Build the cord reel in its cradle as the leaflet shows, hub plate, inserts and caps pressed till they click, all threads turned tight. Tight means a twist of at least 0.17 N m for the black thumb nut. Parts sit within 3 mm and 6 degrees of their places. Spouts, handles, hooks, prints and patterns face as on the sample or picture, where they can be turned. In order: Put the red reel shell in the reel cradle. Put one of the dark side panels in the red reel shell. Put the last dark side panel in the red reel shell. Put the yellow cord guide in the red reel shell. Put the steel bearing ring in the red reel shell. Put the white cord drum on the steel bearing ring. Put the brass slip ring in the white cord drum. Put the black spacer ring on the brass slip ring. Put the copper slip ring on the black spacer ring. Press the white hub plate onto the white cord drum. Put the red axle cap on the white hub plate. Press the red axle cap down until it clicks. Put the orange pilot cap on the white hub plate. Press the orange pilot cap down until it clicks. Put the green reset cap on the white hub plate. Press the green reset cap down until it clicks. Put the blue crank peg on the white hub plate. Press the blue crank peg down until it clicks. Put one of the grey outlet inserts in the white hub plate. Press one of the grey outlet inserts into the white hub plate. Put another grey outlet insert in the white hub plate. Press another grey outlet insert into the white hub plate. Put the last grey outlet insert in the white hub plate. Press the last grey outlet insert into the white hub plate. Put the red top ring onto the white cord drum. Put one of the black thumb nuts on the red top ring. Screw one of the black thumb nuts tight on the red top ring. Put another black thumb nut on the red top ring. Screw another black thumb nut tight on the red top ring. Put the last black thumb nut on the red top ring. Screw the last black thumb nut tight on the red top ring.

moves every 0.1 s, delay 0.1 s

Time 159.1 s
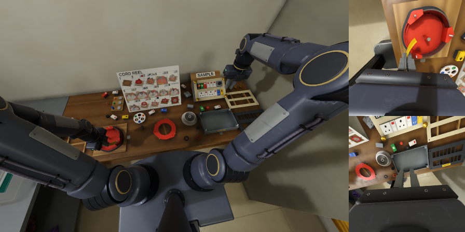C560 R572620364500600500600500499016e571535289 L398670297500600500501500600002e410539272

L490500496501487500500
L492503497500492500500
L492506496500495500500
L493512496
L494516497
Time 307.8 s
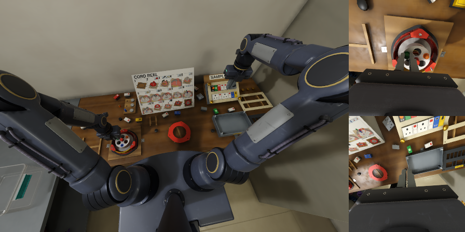C560 R573620363500600500600500499003e574536289 L407679310500600500599500517012e409546285

L500502499
hold
L500501499
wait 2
L500501499500500500510
L500501499500500500509
hold
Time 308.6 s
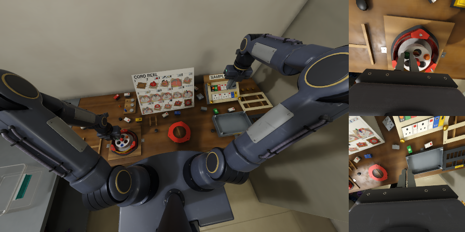C560 R573620363500600500600500499003e574536289 L407680311500600500599500517012e408546286

hold
hold
hold
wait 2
L500496499
L500492499
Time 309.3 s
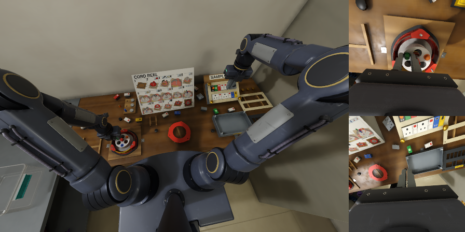C560 R573620363500600500600500499003e574536289 L407680310500600500599500517021e408547287

L501490499
L500490499
L500494499
hold
hold
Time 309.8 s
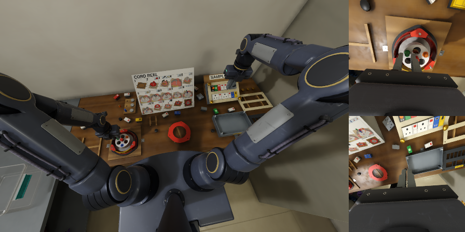C560 R573620363500600500600500499003e574536289 L407676310500600500599500517021e409544283

L500500499501500500486
hold
hold
hold
hold
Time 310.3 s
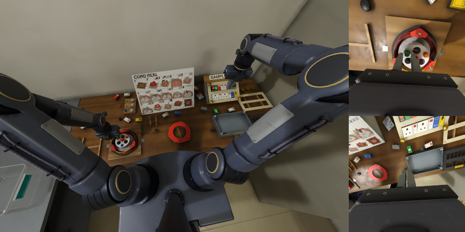C560 R573620363500600500600500499003e574536289 L407676310500600500599500517018e409544282

hold
hold
L500502500
L500505500
L500507499
L500508498
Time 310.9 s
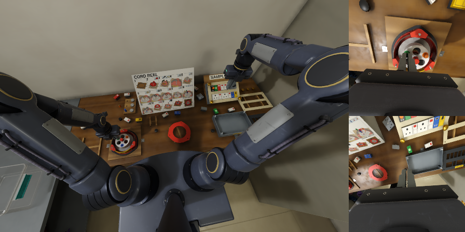C560 R573620363500600500600500499003e574536289 L407677311500600500599500517004e409545284

L500511498
L501512498
L501513498
L501514498
hold
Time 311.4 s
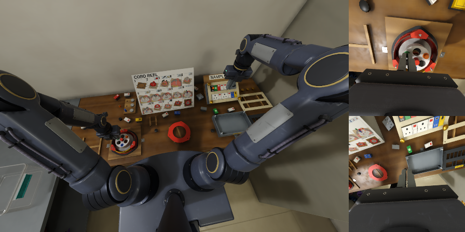C560 R573620364500600500600500499003e573537290 L406678311499600501599501517004e408545285

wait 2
L501509497
L501502498
L501490500
L500479504
L499479514
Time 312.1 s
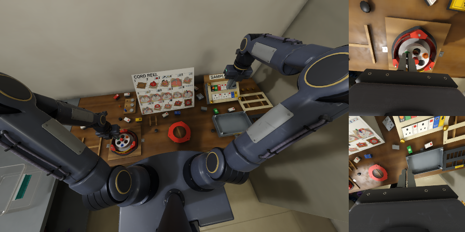C560 R573620363500600500600500499003e574536289 L407675311500600500599500517004e409544283

L499488525500500500524
L498497538
L497503545
L497505547
L497505549
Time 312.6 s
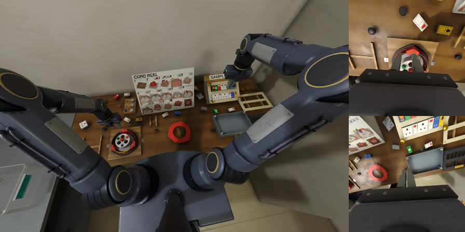C560 R573620363500600500600500499003e574536289 L406671330500600500599500517028e410546286

L497504549
L497505550
L497505550
L497505546
L497505540
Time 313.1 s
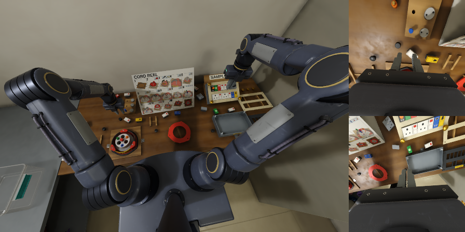C560 R573620363500600500600500499003e574536288 L404674357500600500599500517028e410558301

L498506532
L498509520
L499511508
L499509502
L500505500
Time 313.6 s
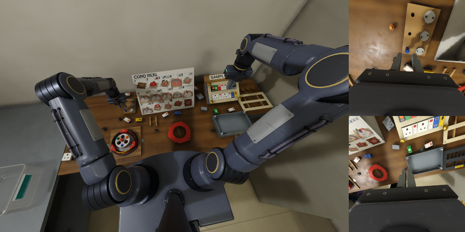C560 R573620363500600500600500499003e574536288 L403679369500600500599500517028e411569310

L500502499
L500501499
hold
L500500499
hold
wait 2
